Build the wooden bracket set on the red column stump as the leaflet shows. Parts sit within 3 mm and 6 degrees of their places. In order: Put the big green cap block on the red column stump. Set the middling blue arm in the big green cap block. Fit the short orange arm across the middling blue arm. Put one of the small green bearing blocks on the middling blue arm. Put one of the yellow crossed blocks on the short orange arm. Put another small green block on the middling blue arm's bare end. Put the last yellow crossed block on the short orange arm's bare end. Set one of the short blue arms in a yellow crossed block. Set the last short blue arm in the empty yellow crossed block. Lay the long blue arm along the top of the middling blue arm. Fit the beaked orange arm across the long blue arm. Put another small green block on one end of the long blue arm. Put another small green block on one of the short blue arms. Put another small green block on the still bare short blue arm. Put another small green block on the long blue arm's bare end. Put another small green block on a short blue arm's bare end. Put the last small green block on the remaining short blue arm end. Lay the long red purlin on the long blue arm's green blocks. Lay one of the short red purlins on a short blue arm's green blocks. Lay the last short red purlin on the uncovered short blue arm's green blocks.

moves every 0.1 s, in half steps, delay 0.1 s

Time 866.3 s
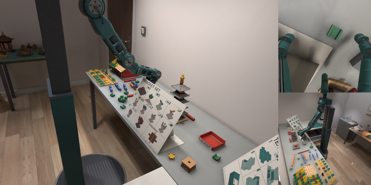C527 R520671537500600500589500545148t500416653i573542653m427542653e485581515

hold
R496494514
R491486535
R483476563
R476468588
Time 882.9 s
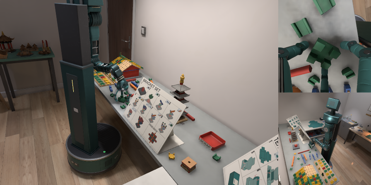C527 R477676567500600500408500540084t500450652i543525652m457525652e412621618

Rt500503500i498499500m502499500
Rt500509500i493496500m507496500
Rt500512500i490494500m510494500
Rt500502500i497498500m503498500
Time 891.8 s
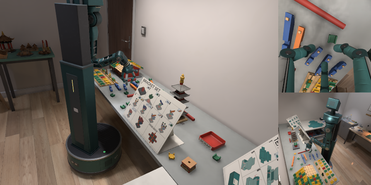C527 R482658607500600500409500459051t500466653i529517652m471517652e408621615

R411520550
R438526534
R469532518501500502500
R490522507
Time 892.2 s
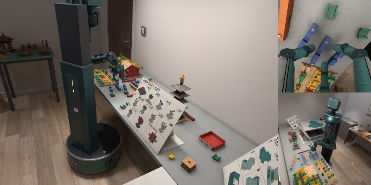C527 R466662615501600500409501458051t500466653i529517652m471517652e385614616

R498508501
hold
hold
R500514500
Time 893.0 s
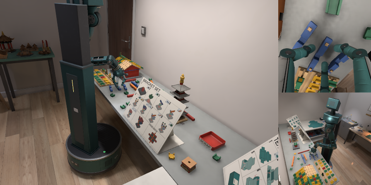C527 R465670616500600500409500458051t500466653i529517652m471517652e383614615

R500526500
R500514500
hold
R500500500
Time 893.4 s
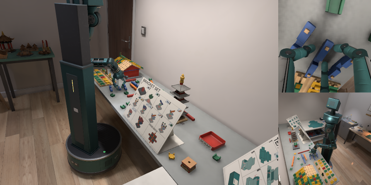C527 R465675616500600500409500458051t500466653i529517652m471517652e383614615

hold
Rt500503500i498499500m502499500
Rt500509500i493496500m507496500
Rt500512500i490494500m510494500
Rt500512500i489494500m510494500
Rt500505500i495497500m509495500
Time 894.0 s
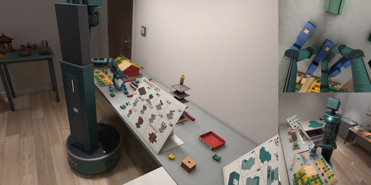C527 R465675616500600500409500458034t500476653i522513653m478513652e383613615

Rt500505500i495497500m504498500
Rt500502499i498499499m501500499
Rt500506498i494497498m503498498
Rt500508496i491495495m508496496
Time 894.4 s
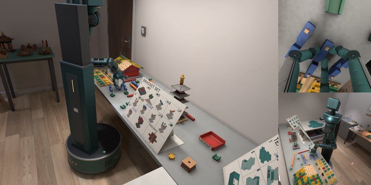C527 R465675616500600500409500458026t500479653i518510653m482511652e383613615

Ri492495496
Rt500509496
Rt500509497i496497498m504497498
hold
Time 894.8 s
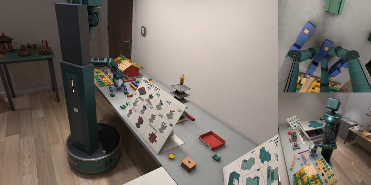C527 R465675616500600500409500458021t500479653i515509651m484509651e383613615

hold
R502482499i496496498m503497498
R505466497t500509496i497496498m503496498
R515460490i497496498m503496498
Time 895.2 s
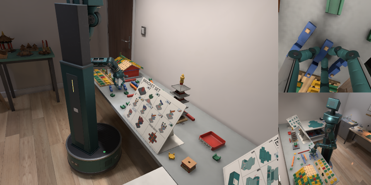C527 R465673616500600500409500458021t500479653i515509651m484509651e383614615

R529462483i497496499m503496499
R556468465500502500500i497496499m502496499
R581472449502502499500i497495498m502496498
R598470437502502499500i497495498m502495498
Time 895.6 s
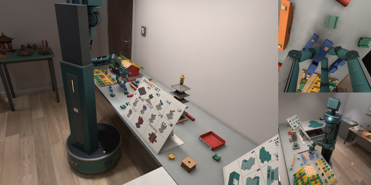C527 R474665610501600500409501459021t500479653i515509652m484509651e391617617

R606468432499504498500i498495498m502495498
R608468431499504498500t500510496i498495498m502495499
R606468432501504497500i498495498m502495499
R606468432i498495499m502495499
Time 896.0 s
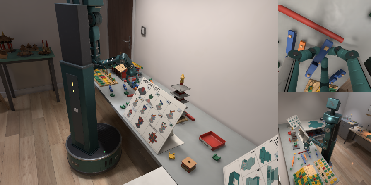C527 R494659597502600501408502461021t500479653i515509651m484509651e418621612

R606468432501502497500i498495499m502495499
R606466432501504497500i499495499m501495499
R606466432i499495498m501495498
R606468432501504497500i499495498m501495498
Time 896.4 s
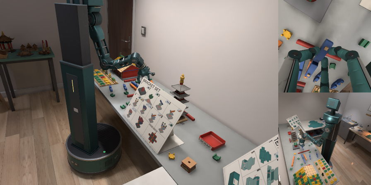C527 R518652582503600502407503463021t500479653i515509652m484509652e443617601

R606468432499504496500i499495498m501495498
R603468434i499495499m501495499
R598470437499504496500i499495499m501495499
R579480450i499495499m501495499
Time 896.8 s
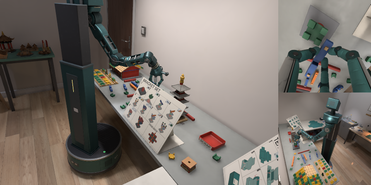C527 R543645566504600502406505465021t500479653i515509651m484509651e464604589

R556494465i498495499m501495499
R531514482i499495499m501495499
R513526491i499495499m501495499
R503520498i499495499m501495499
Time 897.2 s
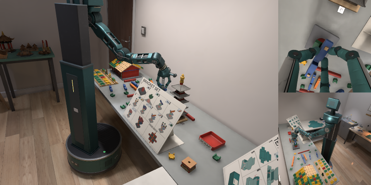C527 R554645559505600502406505467021t500479653i515509652m484509651e476592582

Ri499495499m501495499
Ri499495499m501495499
Ri498495498m501495498
R500502500i498495498m501495498
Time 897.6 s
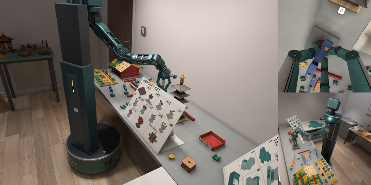C527 R555647559506600502406506467021t500479653i515509652m484509652e476592582

R500506500i499495499m501495499
R500508500501502502500i499495499m501495499
R498510501i499495499m501495499
R501510502501500502500i499495499m501495499
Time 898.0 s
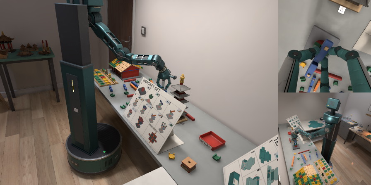C527 R554648559505600502406505467021t500479653i515509652m484509651e476591582

R501508502i499495499m501495499
R500506500i499495499m501495499
R500506500i498495498m501495498
R500508500i498495498m501495498
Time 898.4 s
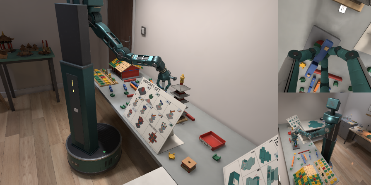C527 R555650559504600502406505467021t500479653i515509652m484509652e477591582

R500508500i499495499m501495499
R500508500500498500500i499495499m501495499
R500508500500496500500i499495499m501495499
R500508500i499495499m501495499
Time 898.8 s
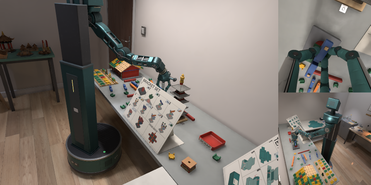C527 R555652559504600503406505466021t500479653i515509652m484509651e477590582

Ri499495499m501495499
Ri499495499m501495499
Ri498495498m501495498
Ri498495498m501495498
Rt500507497i499497499m501496499
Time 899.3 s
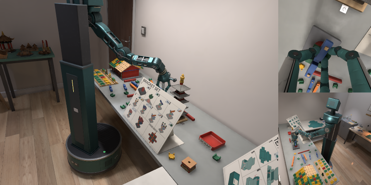C527 R555653559504600502406505466021t500479653i515509652m484509651e477590582

Rt500502499i500499500m500499500
Rt500499500i501500500m499500500
Rt500499500i502501500m498501500
Rt500498500i502501500m498501500
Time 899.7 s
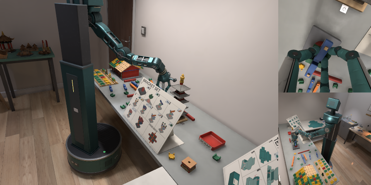C527 R555653559504600502406505466022t500478653i515509652m484509651e477590582

Ri503502500m497502500
Rt500494499i507504500m493504500
Rt500490500i512507501m489506501
Rt500491500
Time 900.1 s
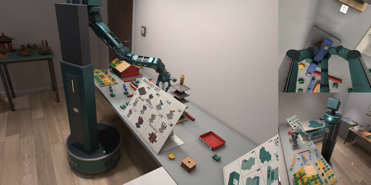C527 R555653559504600503406505466028t500475653i518510652m481511651e477590582

Rt500495500
hold
hold
hold
hold
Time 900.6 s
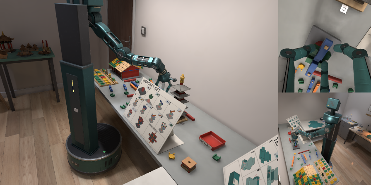C527 R555653559504600503406505466050t500466653i529517653m471516652e477590582

R499482503i501501500m499501500
R499466506500498500500
R493466514500492500500
R488472529500486500500
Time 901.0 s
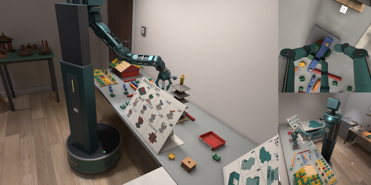C527 R555649559504600503406505465051t500466653i530517653m471517652e477591582

R479484555497474499500
R469494580497464499500
R459500604497454499500
R449502615496446498500
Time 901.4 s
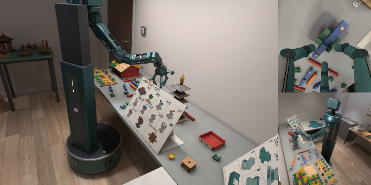C527 R549645574505600502417505445052t500466653i530517653m470517652e473597588

R436510617494442499500
R428516613496442501500
R418524600497444499500
R407532588497444499500
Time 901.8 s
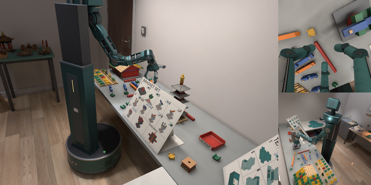C527 R537647596506600500443503418052t500466653i530517653m470517652e462608599

R398540578497446502500
R394544568497446502500
R395544563496448501500
R406542553496454501500
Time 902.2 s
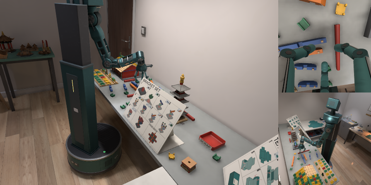C527 R512656615507600499487500401052t500466653i530517653m470517652e446617607

R435542536497468502500
R466540518499484503500
R487526506501494502500
hold
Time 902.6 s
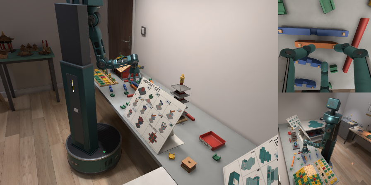C527 R500664622507600498507497400052t500466653i530517653m470517652e433620611

hold
hold
Rt500488500i508505500m507496501
Rt500484501m506497502
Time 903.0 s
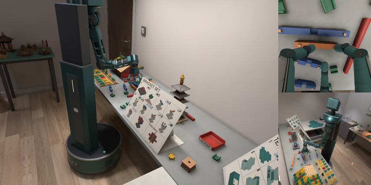C527 R500665622507600498507498400052t500466653i530517653m470517652e433620611

Rt500484500m506497501
Rt500487500m508496500
Rt500492499m509495499
Rt500496499
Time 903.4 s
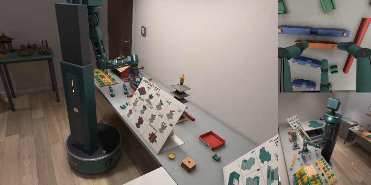C527 R500665622507600498507498400065t500447653i538522653m479512654e433620611

hold
Rm502499499
hold
hold
R500514500
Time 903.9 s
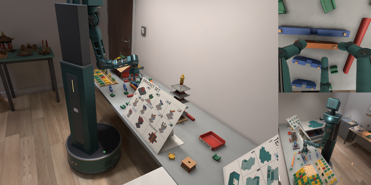C527 R500665622507600498507498400062t500444652i538522653m485509652e433620611

R498528501
R498534501
R500534500
R500532500
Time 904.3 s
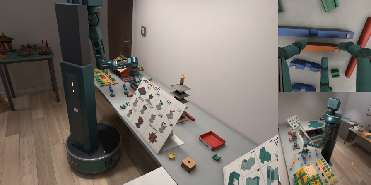C527 R500670622507600498507498400062t500444652i538522653m485509652e432620611

R500528500
R500516500
hold
hold
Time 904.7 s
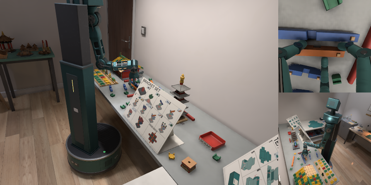C527 R500676622507600498507498400062t500444652i538522653m485509652e432620611

Rt500509500i493496500m504498500
hold
Ri493496500m504498500
Rm505497499
Rm506497499
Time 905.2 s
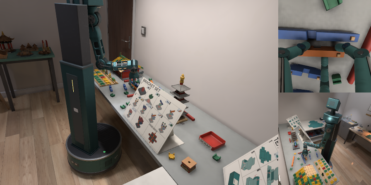C527 R500676622507600498507498400048t500453652i531518653m488507652e432620611

Rm506497498
Rt500501500i498499499m506496497
Rt500502500m506496497
Ri497498498
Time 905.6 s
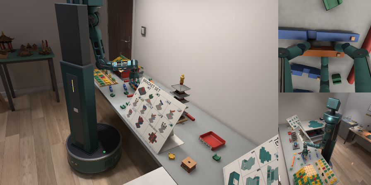C527 R500676622507600498507498400046t500453652i531518653m490506653e432620611

Rt500503500i496498498
Ri495497499
Rt500503501
R500498500
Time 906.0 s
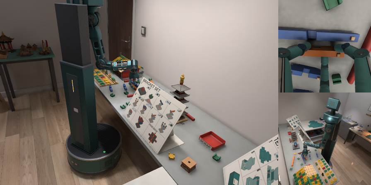C527 R500676622507600498507498400045t500454652i530517652m490506653e432620611

R500482500
R501464497500502500500
R503458491500506500500
R507460481500512500500
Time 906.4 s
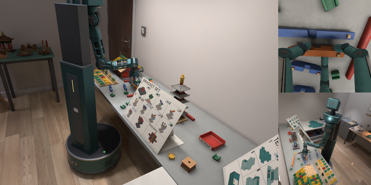C527 R500670621507600498506498400044t500455654i530517652m490506653e432620611

R513456462501526502500
R520448443502538503500
R527438425502550503500
R533432413501560502500
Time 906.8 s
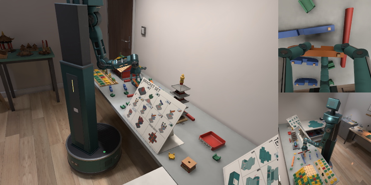C527 R503660611505600498484499401044t500455654i530517652m490506653e435620609

R538430410501564502500
R544434408501566502500
R557442409499568503500
R571452415499572503500
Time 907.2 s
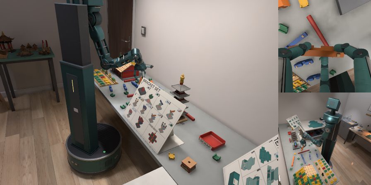C527 R512645591502600498439500421044t500455654i530517652m490506653e444617602

R586466424499576503500
R598478430499576503500
R603490441497576502500
R599498451496572501500
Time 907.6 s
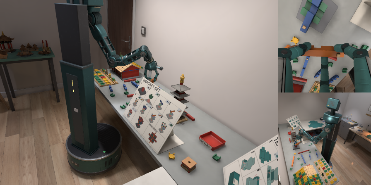C527 R532638574498600498406497467044t500455654i530517652m490506653e459609594

R583508462496558501500
R559514473496540501500
R532524486496522498500
R512530497496510498500
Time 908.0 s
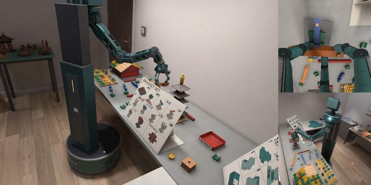C527 R548640567495600498400496506044t500455654i530517652m490506653e472599591

R503522501
hold
hold
hold
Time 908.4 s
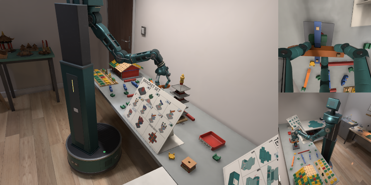C527 R549644566496600497400496508044t500455654i530517652m490506653e473599592

R500502500
R500506500
R498508501501500497500
R498510501
R500508500
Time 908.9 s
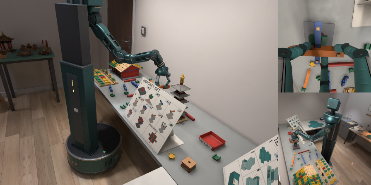C527 R549645566497600497400497508044t500455654i530517652m490506653e472599592

R500508500
R500508500
R500510500
R500508500
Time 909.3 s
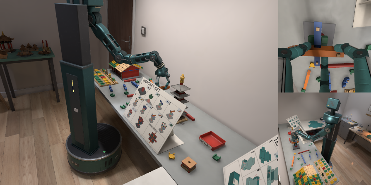C527 R549647566497600497400498508044t500455654i530517652m490506653e471600592

R500508500
hold
hold
hold
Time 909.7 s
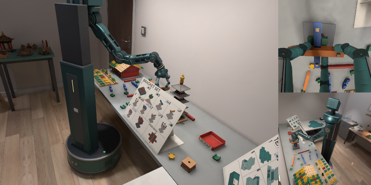C527 R549649566497600497400497508044t500455654i530517652m490506653e471600592

R498502501
R498504501
R500504500
R500504500
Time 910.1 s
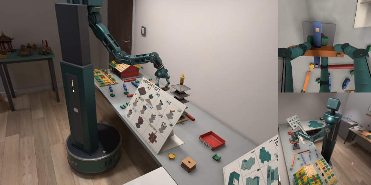C527 R548649566497600497400498508044t500455654i530517652m490506653e471600592

R500506500
R500508500
R500506500
R500504500
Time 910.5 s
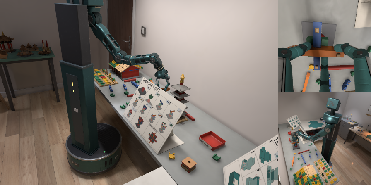C527 R549651566497600497400497508044t500455654i530517652m490506653e471600592

R500504500
R500504500
R500504500
R500506500
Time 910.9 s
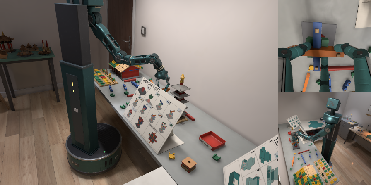C527 R549651566497600497400498508044t500455654i530517652m490506653e471600592

hold
R498502501
hold
hold
hold
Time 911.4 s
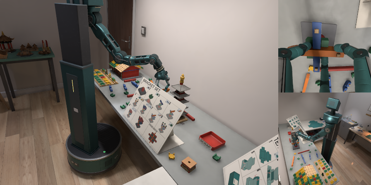C527 R549652566497600497400498508044t500455654i530517652m490506653e471600592

Rt500485500i507504500m496502500
hold
Rt500486500m496502500
Rt500491499i507504500m496502500
Rt500499499m496502500
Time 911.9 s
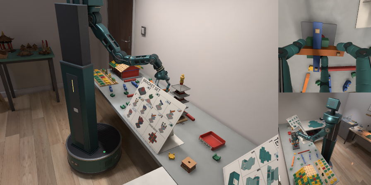C527 R549652566497600497400498508062t500440654i536521652m486508653e471600592

Rt500502499m496502500
Rt500504499m496502500
Rt500503500
hold
